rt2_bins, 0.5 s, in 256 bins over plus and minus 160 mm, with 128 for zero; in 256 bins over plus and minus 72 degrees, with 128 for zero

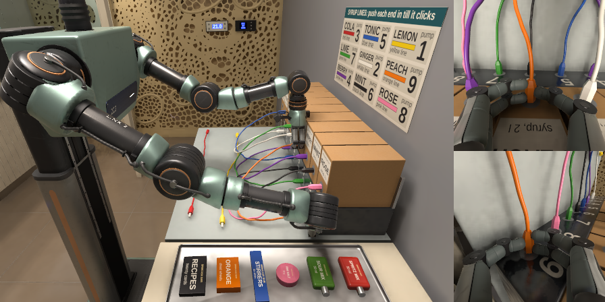R 664 -113 35, 13 72 -68, -1 69 72, 8, tips 0 -14 130, 12 11 131, -12 11 132. L 665 141 136, 6 -1 -100, 2 100 0, 8, tips 0 15 130, 12 -10 132, -12 -10 131. Base. Camera 456 -738 592, -5 88 -47, 100 4 -3

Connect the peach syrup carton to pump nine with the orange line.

0 129 128 128 128 128 128 255 128 128 128 128 128 128 128 128 128 129 128 128 128 128 128 255 128 128 128 128 128 128 128 128 128 128 128 128
